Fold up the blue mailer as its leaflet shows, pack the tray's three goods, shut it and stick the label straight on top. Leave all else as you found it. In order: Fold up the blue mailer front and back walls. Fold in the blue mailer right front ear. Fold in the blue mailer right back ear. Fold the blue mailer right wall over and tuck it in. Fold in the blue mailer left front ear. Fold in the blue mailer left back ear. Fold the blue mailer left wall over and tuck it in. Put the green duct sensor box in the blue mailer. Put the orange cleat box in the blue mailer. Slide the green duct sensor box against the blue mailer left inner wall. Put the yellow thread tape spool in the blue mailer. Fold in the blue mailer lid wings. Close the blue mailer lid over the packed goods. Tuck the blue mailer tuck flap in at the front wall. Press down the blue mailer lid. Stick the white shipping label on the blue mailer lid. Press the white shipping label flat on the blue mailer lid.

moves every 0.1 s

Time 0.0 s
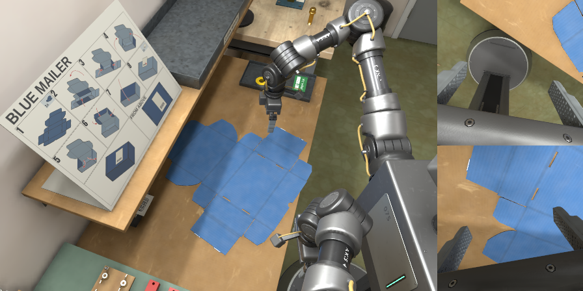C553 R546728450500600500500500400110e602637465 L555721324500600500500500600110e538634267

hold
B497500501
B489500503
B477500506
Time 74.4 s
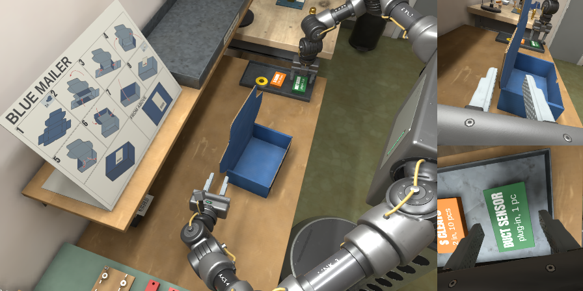C553 R593758534505598517597500474074e638652528 L501720384526514595596500473035e521673274

R500531500
R501519500
R500508499
hold
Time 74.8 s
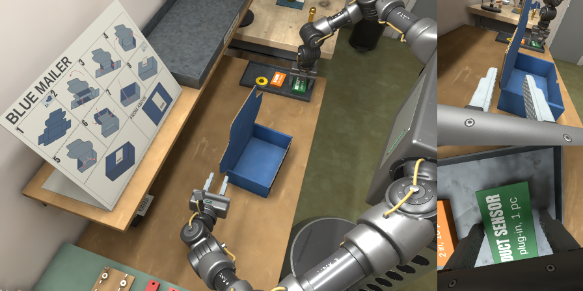C553 R593765534504598517597500475074e636657527 L501720384526514595596500473035e521673274

R500499500500500500497
hold
hold
hold
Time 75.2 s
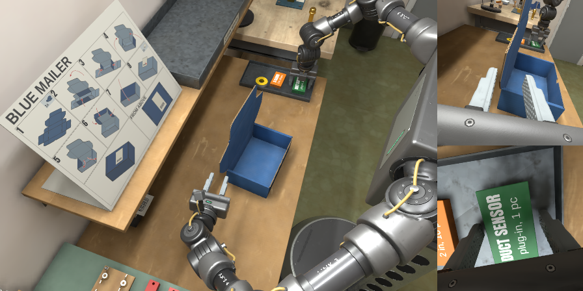C553 R593765534504598517597500475072e636657527 L501720384526514595596500473035e521673274

hold
R500500499500500500497
hold
R500500500500500500497
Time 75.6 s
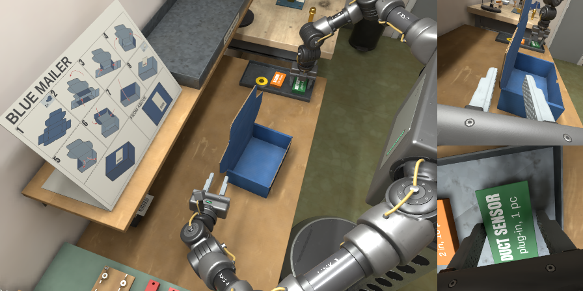C553 R593765534504598517597500475065e636657527 L501720384526514595596500473035e521673274

hold
R500500500500500500497
hold
R500500500500500500497
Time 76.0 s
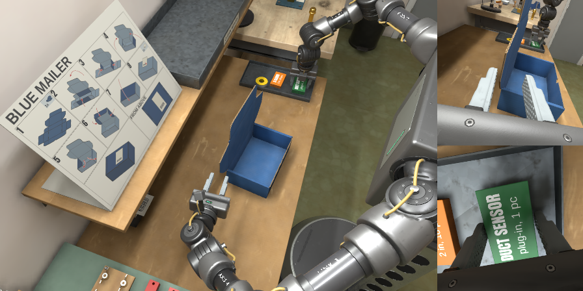C553 R593765534504598517597500475059e636657527 L501720384526514595596500473035e521673274

hold
R500500500500500500497
hold
R500500500500500500497
hold
R500500500500500500497
hold
hold
R500500500500500500497
hold
R500500499
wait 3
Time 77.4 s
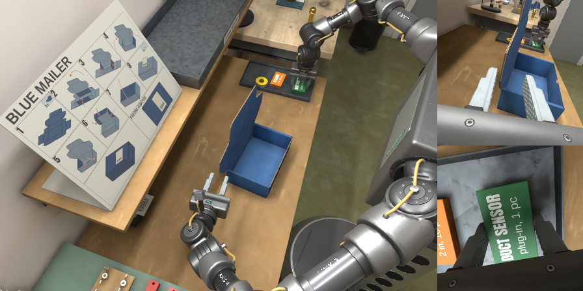C553 R593765534504598517597500475057e636657527 L501720384526514595596500473035e521673274

R500484500
R499467499
R497455496500498501500
R496455489500495500500
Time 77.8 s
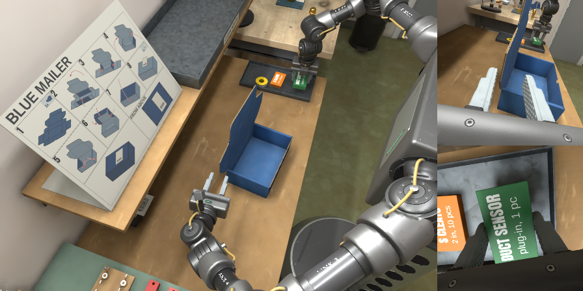C553 R592757534504599517597500475057e639651528 L501720384526514595596500473035e521673274

R490466479500490500500e497478499
R484477468499485500500e487482496
R480487460499481500500e480491494
R479491457499480500500e480494494
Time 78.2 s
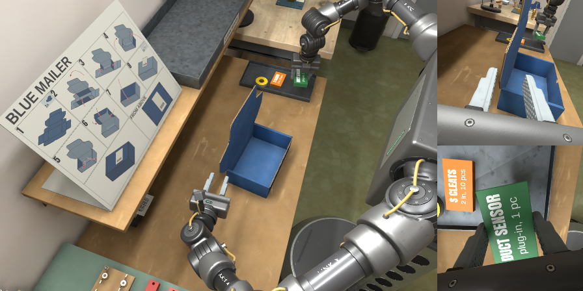C553 R587744522500599517600501494057e636644527 L501720384526514595596500473035e521673274

R478492454498479501500e476495492
R479493454498479501500e475495491
R479492455499479501500e473495489
R479493455499480500500e472496488
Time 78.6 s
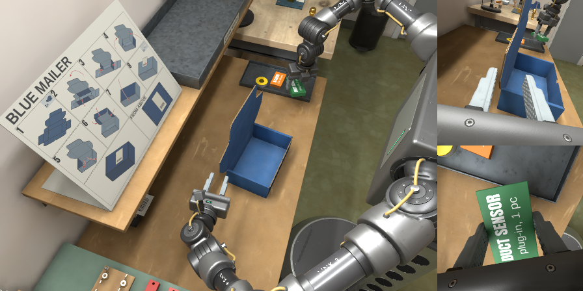C553 R579742505495599514598502522057e626643524 L501720384526514595596500473035e521673274

R478492454499479501500e468495484
R478492454498479501500
R479493454498479501500
R479494455499480500500
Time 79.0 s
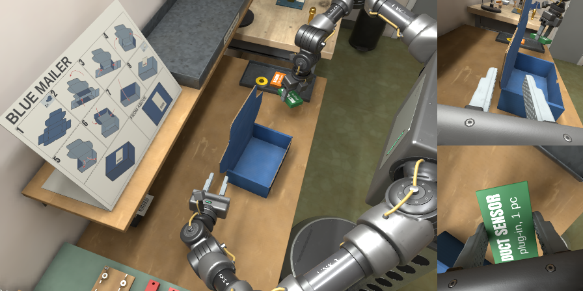C553 R571739486490599511587503548057e614641517 L501720384526514595596500473035e521673274

R478494454499481500500
R477495452499482501500e464495472
R475497450500484501500e463498470
R475499450500486501500e461499464
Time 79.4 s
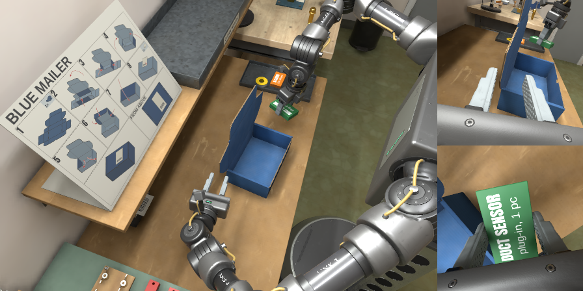C553 R563737470488599508575504566057e600640507 L501720384526514595596500473035e521673274

R474500449500488500500e461501460
R473502448501489500500
R472502446501490501500
R472503446502491501500
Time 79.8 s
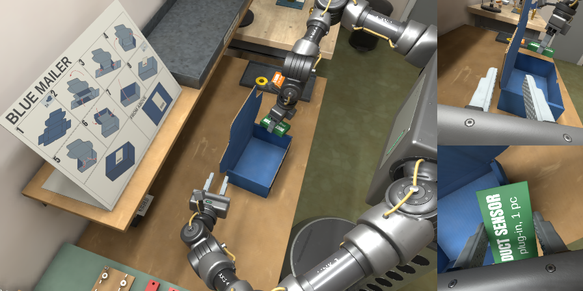C553 R551738447486599506561503579057e585641490 L501720384526514595596500473035e521673274

R473503447502491500500
R473503447502491500500
R472503446501491501500
R473503448501491501500
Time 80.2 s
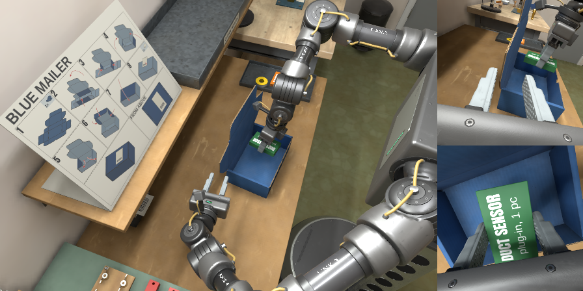C553 R540739426485599507551501586057e574643469 L501720384526514595596500473035e521673274

R478502457501492501500e486502455
R484501468501494501500e491499465
R491500483
R497500494500499500500
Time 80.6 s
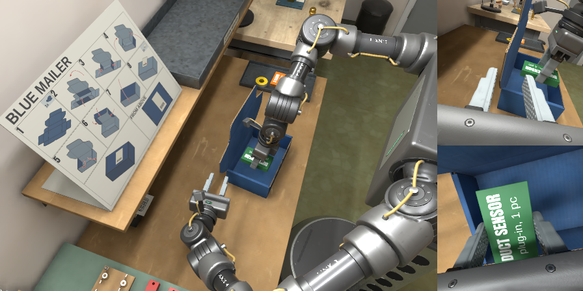C553 R533740412484598508544500590057e570644455 L501720384526514595596500473035e521674274

hold
hold
R500500501
R505502498
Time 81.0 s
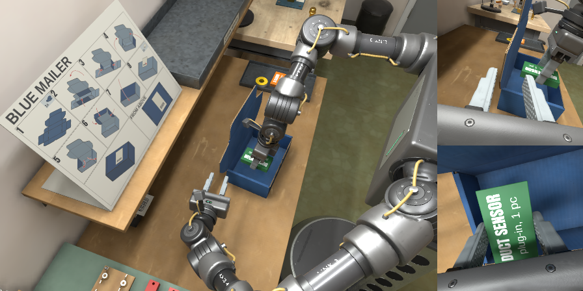C553 R533740412484599507544500590057e570644455 L501720384526514595596500473035e521673274

R515507493
R519520491
R513537494
R505546498
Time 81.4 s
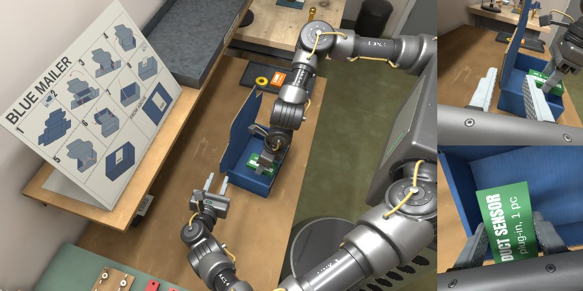C553 R538745410484598507544500590057e569650454 L501720384526514595596500473035e521673274

R501544500e502540498
R500535500e503536498
R501528500
R501519501500500501510
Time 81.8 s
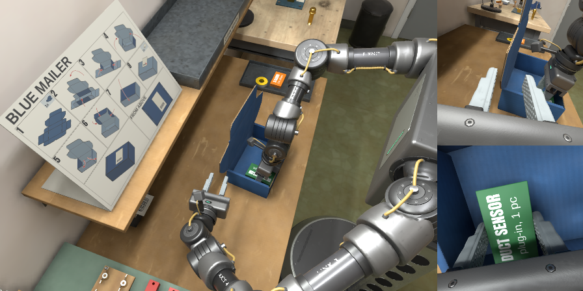C553 R539763410485599507544500590057e570663452 L501720384526514595596500474035e521673274

R501509500
hold
R500500500
hold
hold
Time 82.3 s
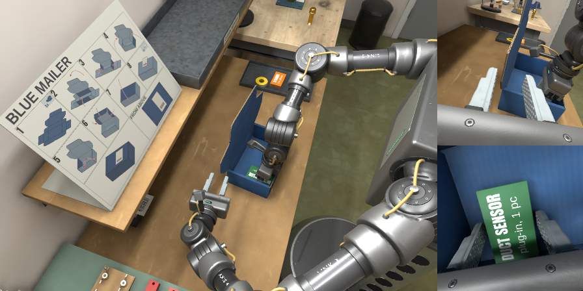C553 R539765410484598507544500590067e571665452 L501720384526514595596500473035e521673274

R500484500
R500467500
R500451500
R501446502
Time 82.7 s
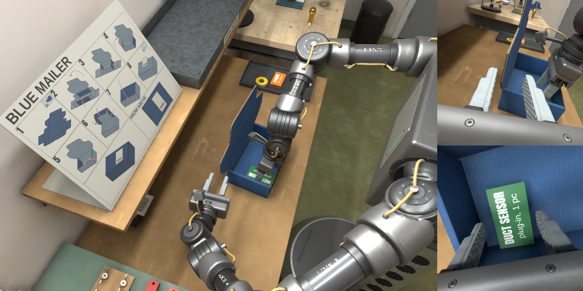C553 R539751410484598507544501590067e570658454 L501720384526514595596500473035e521673274

R504451510500503499500
R509463521499506499500e505464520
R516478536498511500500e510470533
R522490547498515500500e515481544
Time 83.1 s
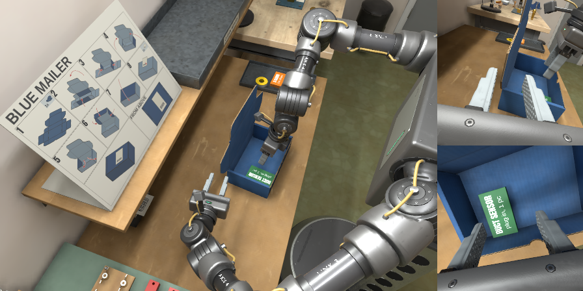C553 R543738419484598508553502585067e572644463 L501720384526514595596500473035e521673274

R525497554497517500500
R525498554497517500500
R525498555497517500500
R525498554497517500500
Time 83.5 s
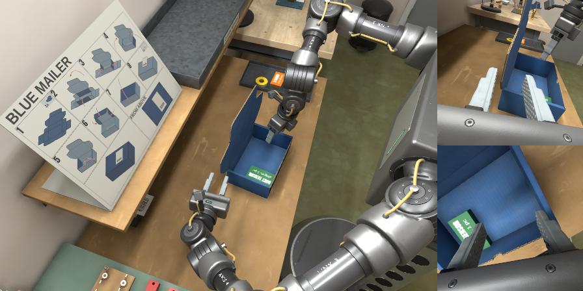C553 R551737438486599507569505572067e581642484 L501720384526514595596500473035e521673274

R525498554497517500500
R525498554498517500500e537497546
R524499555498517500500e540495543
R522499556498517500500
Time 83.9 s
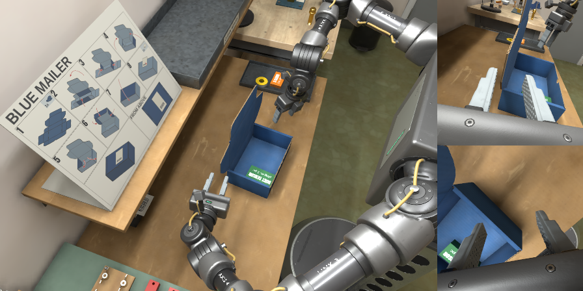C553 R562737462487599507585508552067e595641503 L501720384526514595596500473035e521673274

R518499556499518500500
R514499556500519499500
R510501557500519498500
R507502557501519498500
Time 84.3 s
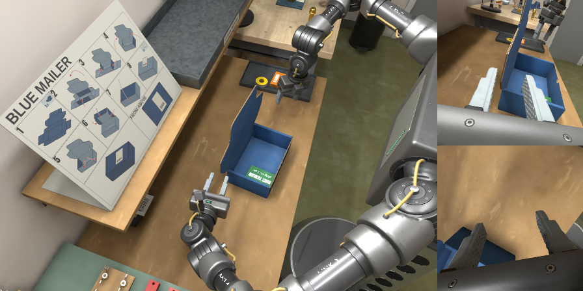C553 R567737485490599509596507528067e611642516 L501720384526514595596500473035e521673274

R504502558502520498500
R503502559502520498500e520499511
R502502559502520498500e515499508
R502502559502520498500e510500505
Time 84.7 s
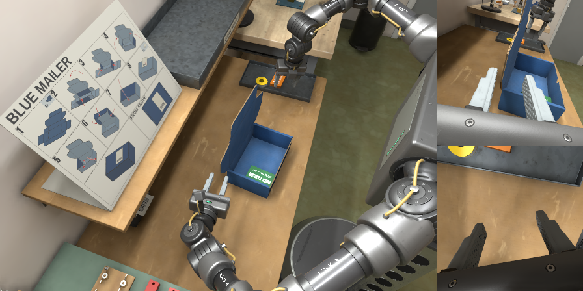C553 R568738505495599512600504505067e620642521 L501720384526514595596500474035e521673274

R502502559502521498500
R502502560502521498500
R502502559503520498500
R502504556503519498500
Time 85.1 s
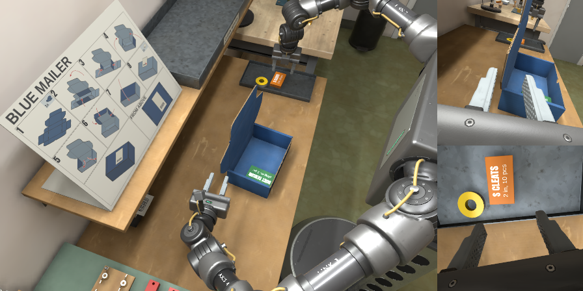C553 R569738528502599515597502477067e621643522 L501720384526514595596500473035e521673274

R501515544502516498500
R500526532501511499500
R500532516501506499500
R500529506501502500500
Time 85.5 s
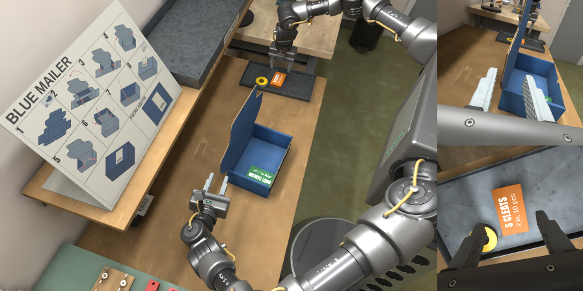C553 R569748542507599516592500460067e617651520 L501720384526514595596500474035e521673274

R500518500
R500507499
hold
hold
hold
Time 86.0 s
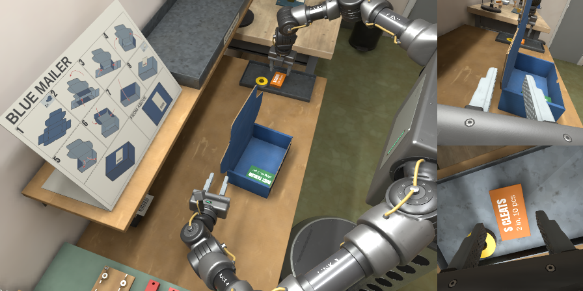C553 R569751542507598516592500461067e616654519 L501720384526514595596500473035e521673274

R501514501
R502528502
R502536502
R500531501
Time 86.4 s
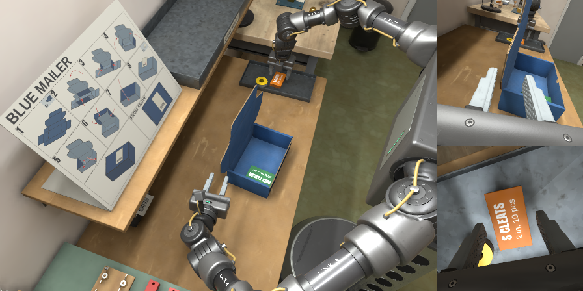C553 R569760543507598516592500461067e615660518 L501720384526514595596500473035e521673274

R500520500
hold
hold
R501500499500500500497
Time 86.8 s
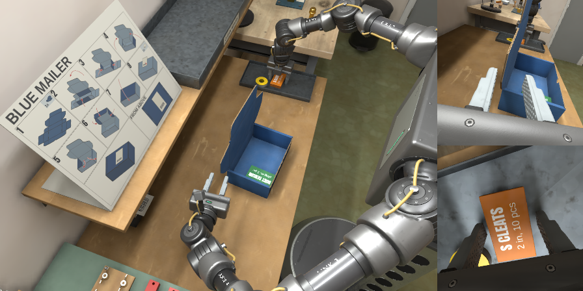C553 R569765543507598516592500461067e614663516 L501720384526514595596500473035e521673274

hold
R500500500
R500500500500500500497
hold
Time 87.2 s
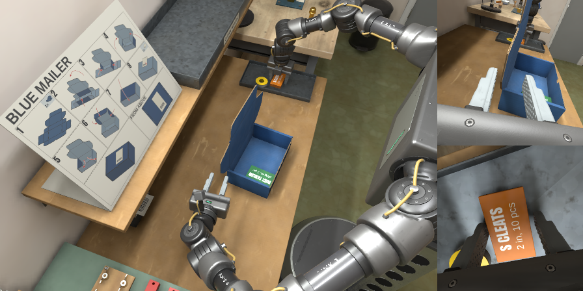C553 R569765543507598516592500461061e614663516 L501720384526514595596500473035e521673274

R500500500500500500497
hold
R500500500500500500497
hold
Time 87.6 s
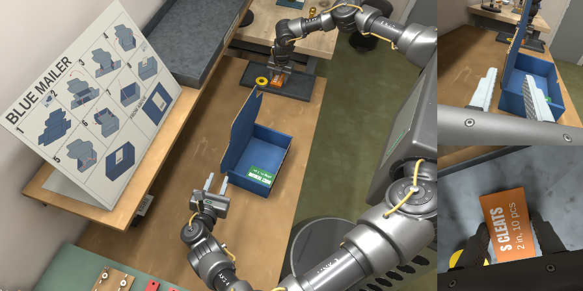C553 R569765543507598516592500461055e614663516 L501720384526514595596500473035e521673274

R500499500500500500497
hold
R500500500500500500497
hold
R500500500500500500497
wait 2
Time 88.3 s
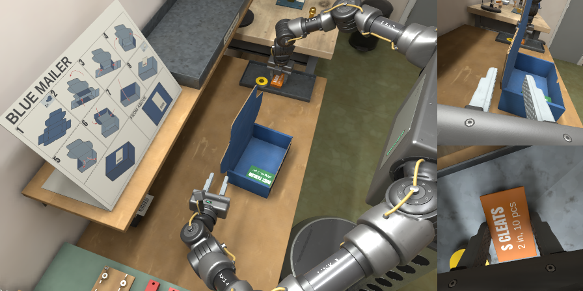C553 R569765543507598516592500461051e614663516 L501720384526514595596500473035e521673274

R500485500
R500469499
R500457497500498500497
R500456491500496500500
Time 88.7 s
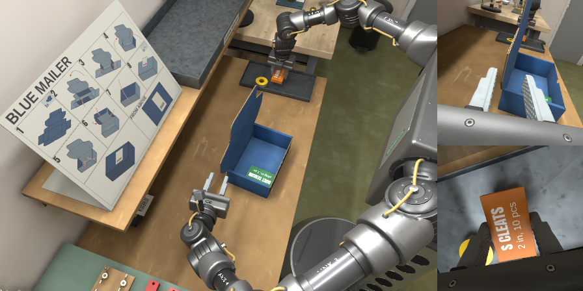C553 R569758543507598516592500461051e616657519 L501720384526514595596500473035e521673274

R498464481500491500500
R497476471499487500500
R497487463499483500500e505484503
R496492459499481501500
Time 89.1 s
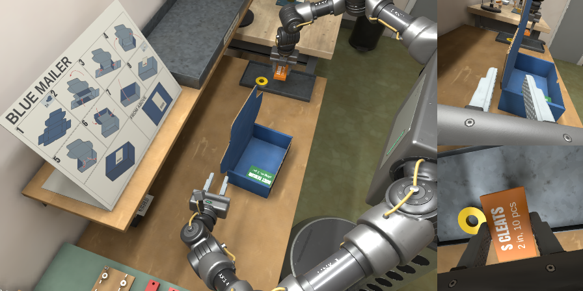C553 R568745532503599517597500477051e620649521 L501720384526514595596500473035e521673274

R496493457499480501500
R496494456498480501500
R496493457498480500500
R496494458499480500500
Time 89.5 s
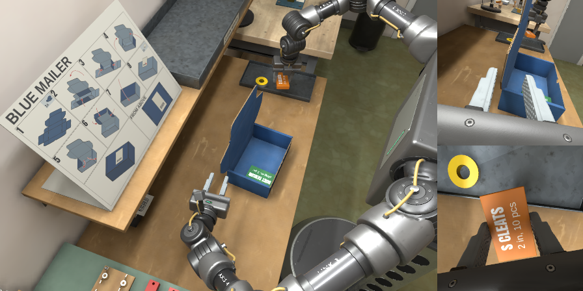C553 R567742515498599515600502504051e619646521 L501720384526514595596500473035e521673274

R496494457499480500500
R496494457499480501500
R496493457499480501500e488493493
R496493457499480501500e487493492
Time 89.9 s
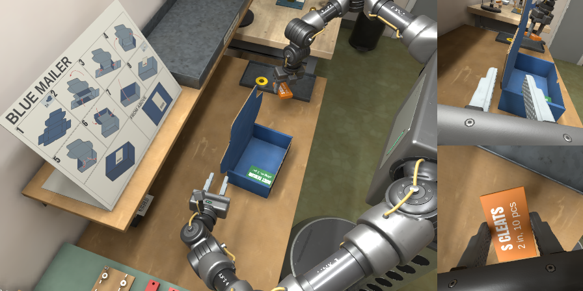C553 R565740498493599513595503531051e615644518 L501720384526514595596500473035e521673274

R497494457498480500500e483494489
R496494456498480500500
R495494456499480501500
R494496456500480501500
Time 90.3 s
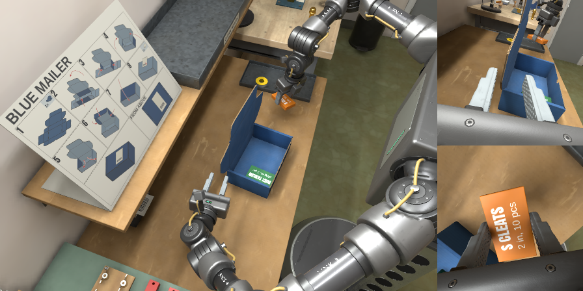C553 R564738481489599509583504556051e609642514 L501720384526514595596500473035e521673274

R490497454500480500500
R486499453500481500500
R482501452501482500500e465500468
R478503451502483501500e463500463
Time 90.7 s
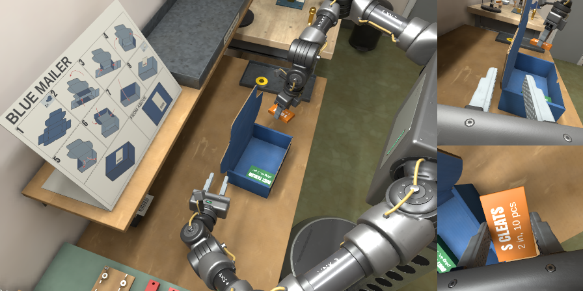C553 R559737463487599507566503575051e597642504 L501720384526514595596500473035e521673274

R474504450502483501500e461502456
R474505451503483500500
R478505460502486500500
R485504470501490500500
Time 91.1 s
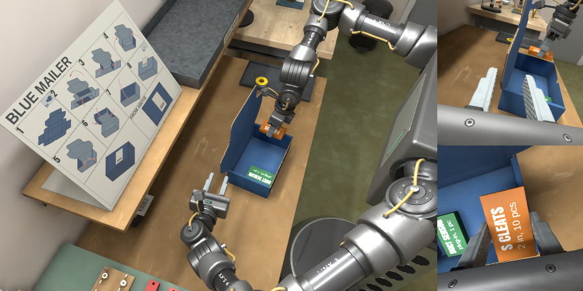C553 R549739444485599507547500588051e583643488 L501720384526514595596500473035e521673274

R492501485501495501500
hold
hold
hold
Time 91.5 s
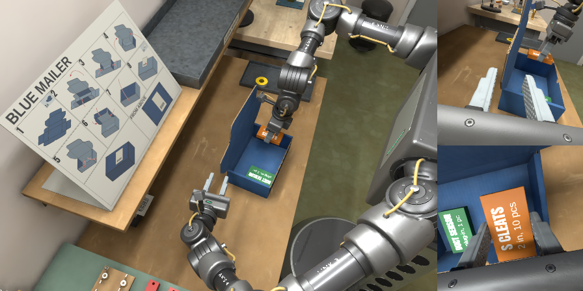C553 R547740440484598508543500590051e581644484 L501720384526514595596500473035e521673274

hold
R500512500
R500525500
R500539500
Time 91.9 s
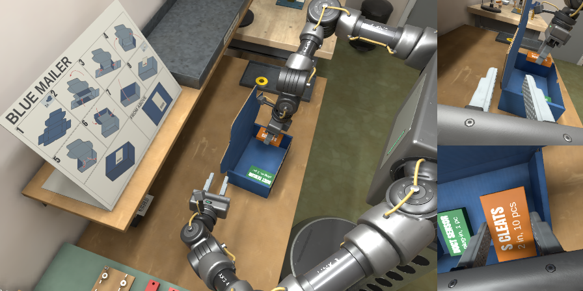C553 R547743440484598508543500590051e580647484 L501720384526514595596500473035e521673274

R500543501
R501540500
R501531500
R501523500
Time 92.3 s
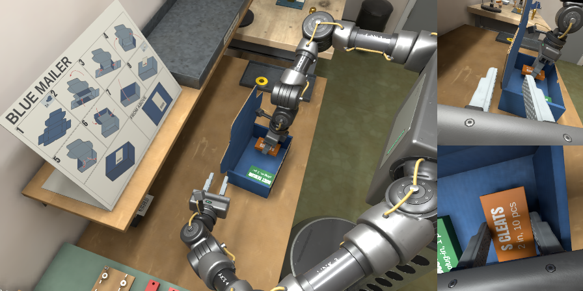C553 R547760440484598508543500590051e580659482 L501720384526514595596500473035e521673274

R500519500500500500509
R500512500
R500505500
hold
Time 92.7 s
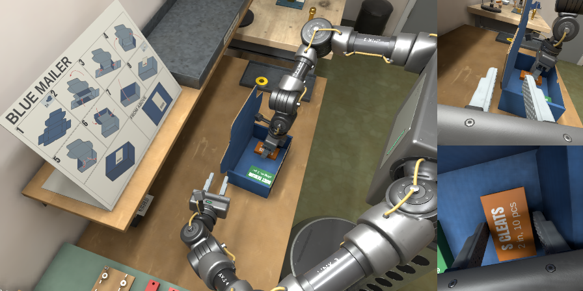C553 R547765441484598508543500590060e580664481 L501720384526514595596500473035e521673274

hold
hold
R500484500e498485501
R500468500e498474503
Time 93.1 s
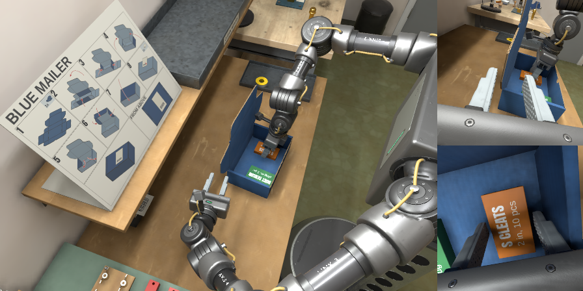C553 R547761441484598508543500590060e580662482 L501720384526514595596500473035e521673274

R500452500e499462505
R501447501e501460506
R504451506499503500500e506463511
R508462512499507500500e510470515
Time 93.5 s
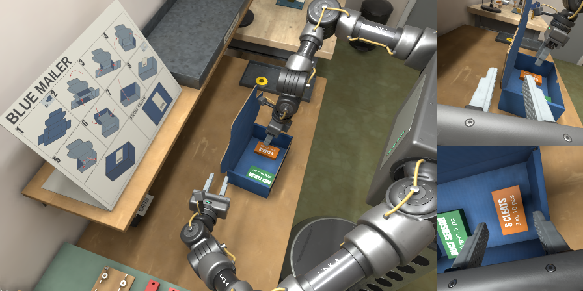C553 R548744441484598507544500590060e581647484 L501720384526514595596500473035e521673274

R513476521498513500500
R517489528497517500507
R520496532496520500500
R521498534497520500500
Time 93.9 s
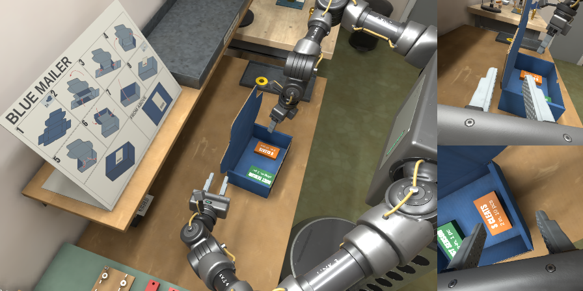C553 R554738453485599507565504576067e588643495 L501720384526514595596500473035e521673274

R522498534497520500500
R521498533497520500500
R519498534497519500500
R516498536498519500500
